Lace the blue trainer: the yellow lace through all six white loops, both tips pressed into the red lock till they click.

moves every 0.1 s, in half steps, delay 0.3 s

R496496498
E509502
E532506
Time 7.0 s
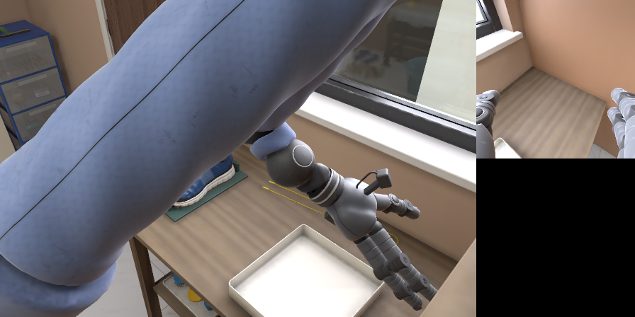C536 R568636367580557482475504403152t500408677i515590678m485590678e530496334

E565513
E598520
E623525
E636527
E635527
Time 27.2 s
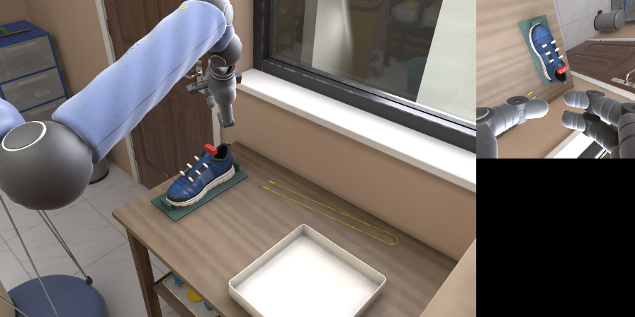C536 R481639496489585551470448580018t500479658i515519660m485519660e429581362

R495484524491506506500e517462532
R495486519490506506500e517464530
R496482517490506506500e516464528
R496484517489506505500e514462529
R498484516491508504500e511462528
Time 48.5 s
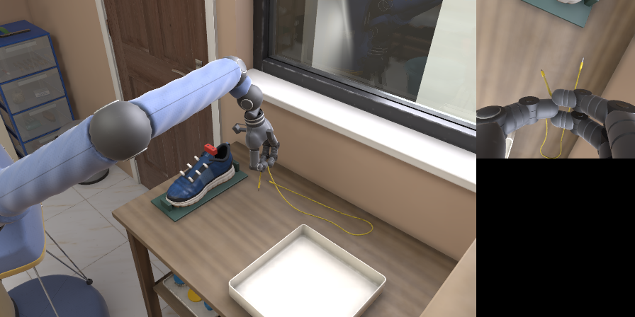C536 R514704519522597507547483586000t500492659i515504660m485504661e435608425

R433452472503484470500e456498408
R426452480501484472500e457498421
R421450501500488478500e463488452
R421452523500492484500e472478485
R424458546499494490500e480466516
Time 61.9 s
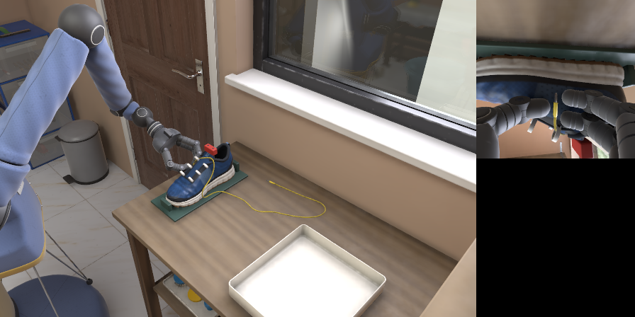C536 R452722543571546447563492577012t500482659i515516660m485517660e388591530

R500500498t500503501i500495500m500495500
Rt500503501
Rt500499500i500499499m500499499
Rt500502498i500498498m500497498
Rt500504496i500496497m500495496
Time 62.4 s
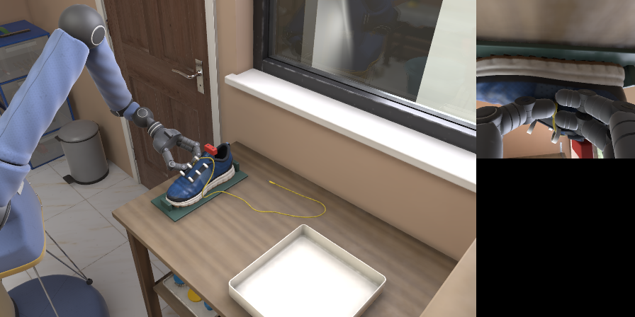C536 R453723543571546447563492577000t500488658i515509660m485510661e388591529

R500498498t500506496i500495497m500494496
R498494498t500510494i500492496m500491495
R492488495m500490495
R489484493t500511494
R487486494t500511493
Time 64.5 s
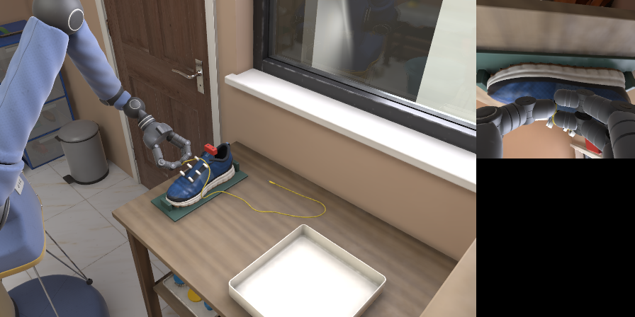C536 R441719542561567458564491577000t500488658i515507660m485509660e381575511

R409480536498476538500
R405480536498474538500
R408482534500474538500
R412482534500474538500e519504474
R412482534502474536500e519506478
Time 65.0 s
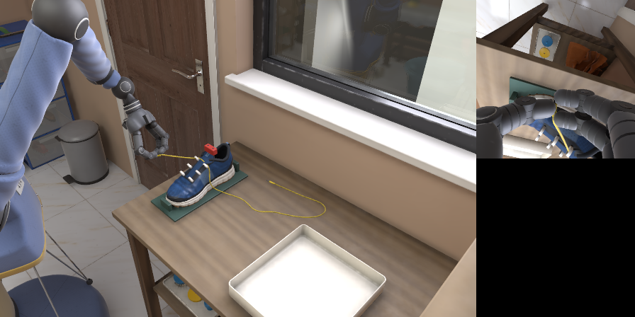C536 R418715551536588469549510587000t500488658i515507660m485509660e393571489

R409484536504474537500e527512479
R409484536506474537500
R411484536508472537500
R412484534508472535500
R412484534510472535500e542530487
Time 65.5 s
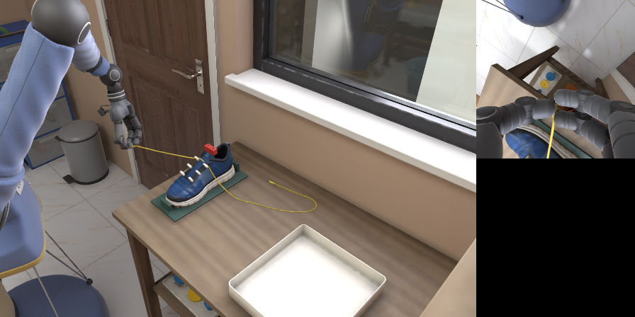C536 R393711560512596476520521596000t500488658i515507660m485509660e396572482

R409484536512472536500
R410484534512472534500
R412484534515474532500
R422486530513478530500e550544500
R441490522511482523500
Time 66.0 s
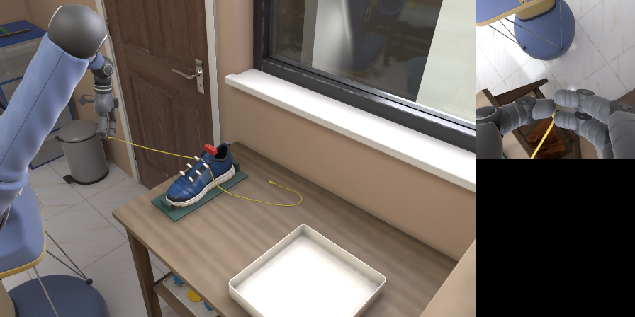C536 R369707569486598484488515598000t500488658i515507660m485509660e406578479

R462494514508490515500
hold
hold
hold
hold
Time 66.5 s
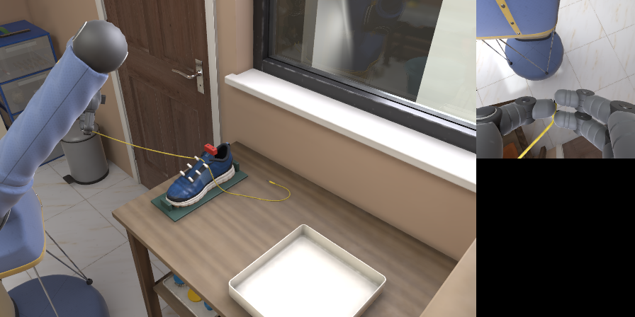C536 R351704576468594489469500595000t500488658i515507660m485509660e416587480

Rt500512492
R496500502
hold
hold
hold
hold
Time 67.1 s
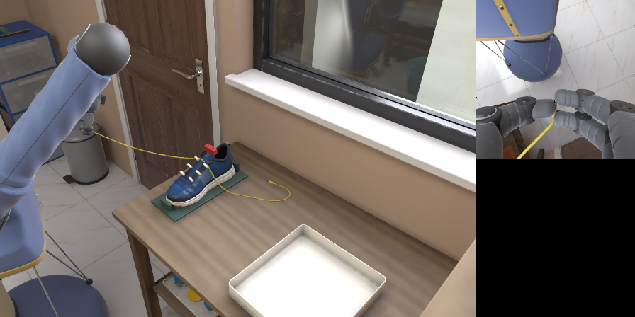C536 R351704576467594490469499595000t500488658i515508660m485509660e417588479

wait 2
R517512472504486496500
R537526442509470493500e493482451
R544528428511466491500e493478441
R542528430509466491500e492480445
R542528432509464491500e492484449
R544528432507464491500e492486447
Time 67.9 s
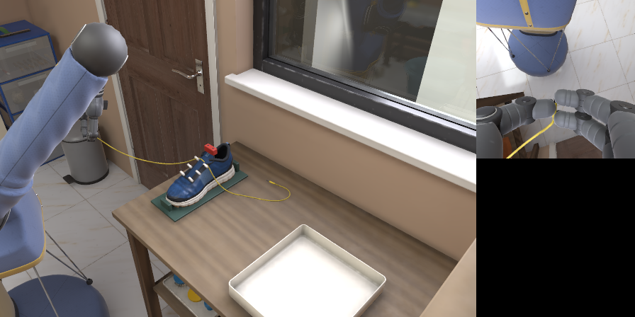C536 R356708568471595490456496590000t500488658i515508660m485509660e416586474

R544528430507466491500e494488449
R544528430507466491500e494490449
R542528430505464491500e496492449
R542528432503464490500e495496453
R542528432503466490500e497498451
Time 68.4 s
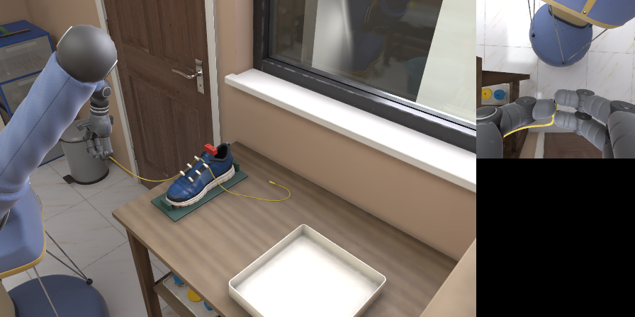C536 R369716549481598491429493570000t500488658i515508660m485509660e415582459

R542530432503466490500e499502452
R542528432503464492500e502504450
R542526434501464492500e504506450
R541524440503464492500e506510450
R538522446503464494500e508516449
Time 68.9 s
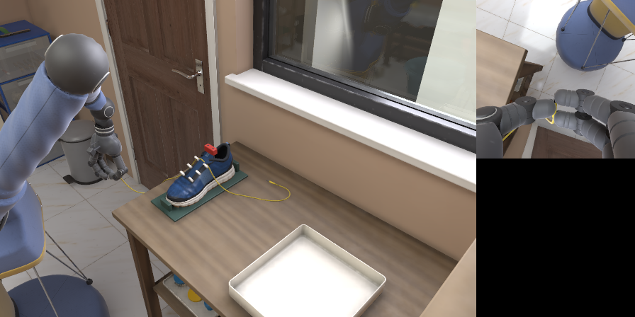C536 R382725530492599491409496542000t500488658i515508660m485509660e414582444

R538516452502464496500e510518447
R531514461502466498500e509518453
R514514479500474500500e466468498
R503512492498482500500e406410548
R505500494500490498500e368386568
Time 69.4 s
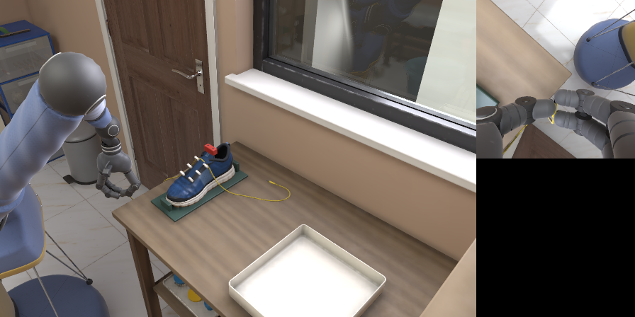C536 R394731514498600493400498509000t500488658i515508660m485509660e416585430

R513490487502494498500e365400553
R516492484504494498500e421450519
R513498487502492500500e485494488
R511502489502492502500e516512480
R509502491502490500500e523516474
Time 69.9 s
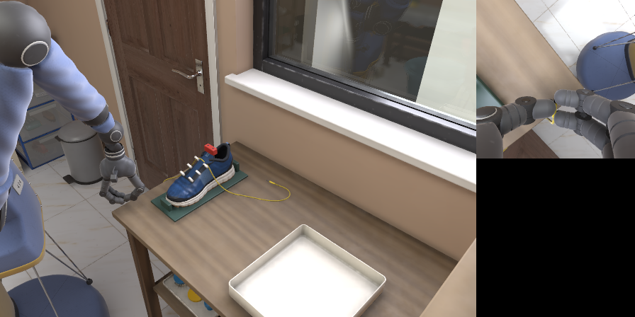C536 R397733511499600493400499495000t500488658i515508660m485509660e391565440

R516504482502480500500e537528456
R526510469502470500500e552544433
R532512461504464500500e555552420
R535512460504464498500e550558413
R539512454504464496500e547566403
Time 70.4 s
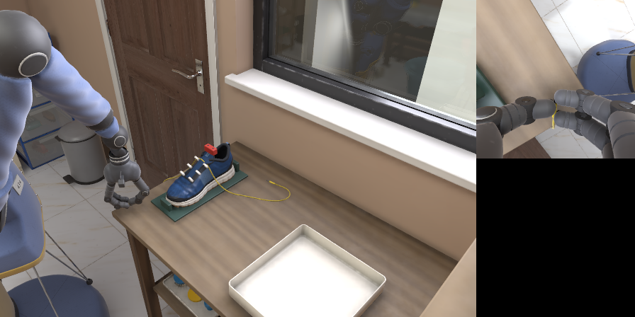C536 R402734506498600495402498482000t500488658i515508660m485509660e393567433

R542512446502464496500e544574394
R549510441502468498500e537580389
R554508436500474498500t500512491i500493497e528584390
R558504434498478498500e522584396
R556504436498480498500e515582405
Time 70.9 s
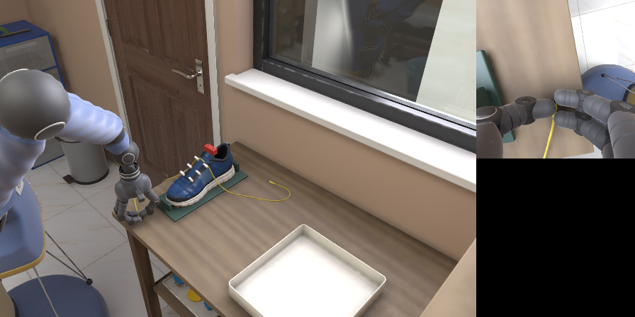C536 R413738493500600500414500450000t500488658i515508660m485509660e406584407

R544502449498486498500e510574425
R532500463498490498500e510564445
R516498482e509538473
Re507514495
R498496502498500498500
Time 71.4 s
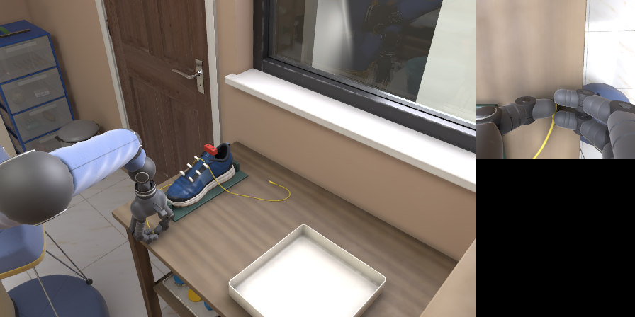C536 R428740477499600501424500435000t500488658i515507660m485509660e411606379

hold
Rt500509493i500495498m500493497
Rt500503498i500498499m500498499
Rt500499500i500501500m500501500
Rt500498500i500502500m500502500
Rt500496500i500504500m500504500
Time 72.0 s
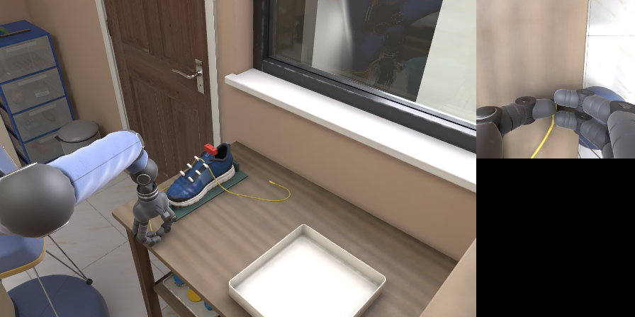C536 R429740475500600500425500434000t500488658i515507660m485509660e412610376

R498498502t500494500i500508500m500507500
Rt500492500i500510500m500509500
hold
Ri500505500
Rt500499500
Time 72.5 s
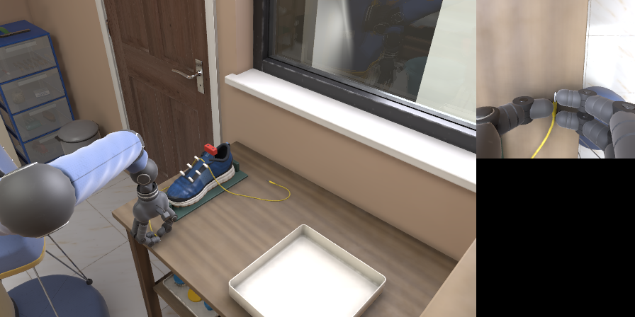C536 R429740475500600500425500434005t500485659i515511660m485512660e412610376

hold
hold
hold
hold
hold
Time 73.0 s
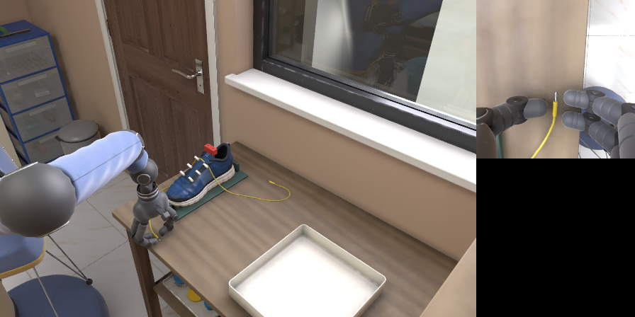C536 R429740475500600500425500434018t500479658i515519660m485519660e412610376

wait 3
R498494502
hold
hold
R498498500
hold
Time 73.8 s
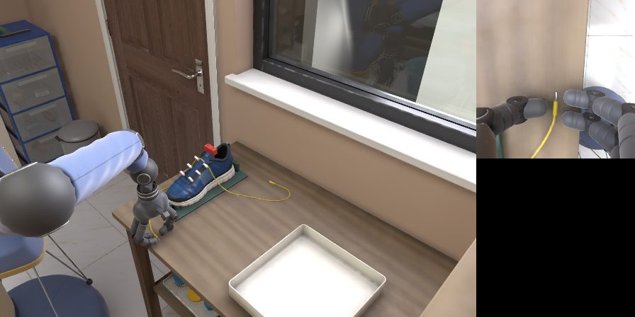C536 R429740475500600500425500434018t500479659i515519660m485519660e412610376

R495494506e504510498
R475478527e518520504
R454464547e530528515
R454470551e538530524
R461486542e535526526
R477494526500500502500e523518515
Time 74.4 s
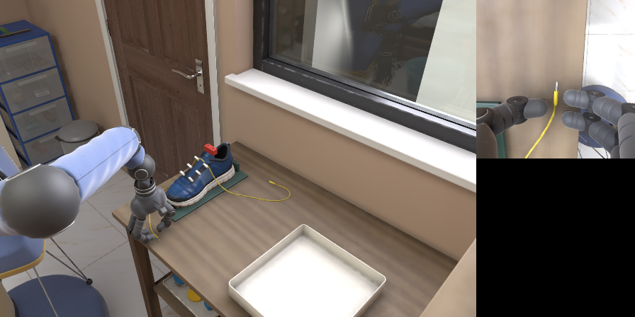C536 R426737479500600500425500434018t500479659i515519660m485519660e413611377

hold
hold
hold
R497502510500512500500
R496506520500526500500
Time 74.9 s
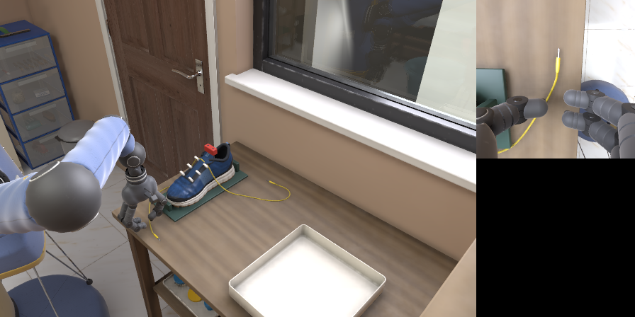C536 R419734486500600500425500434018t500479659i515519660m485519660e420614382

R495508524500530500500
R495508524500530500500
R494506521502532500500e510502517
R494506521502530500500e508498517
R496506522500530500500
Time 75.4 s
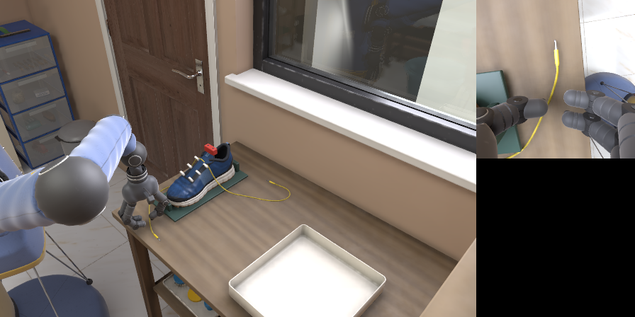C536 R419736490500600499414500448018t500479659i515519660m485519660e422614386

R496506522500530500500
R496506518500524500500
R495504511502516500500
R495500506502508498500
hold
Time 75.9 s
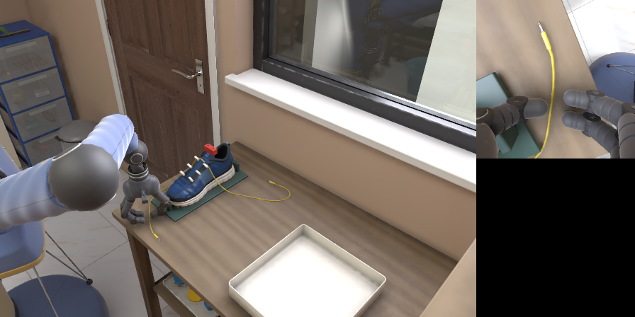C536 R418738496499600500403499475018t500479659i515519660m485519660e425613394

R498498502500500500500
R500498502
R500498500500502500500
R500498500500510500500
R502498502498518500500
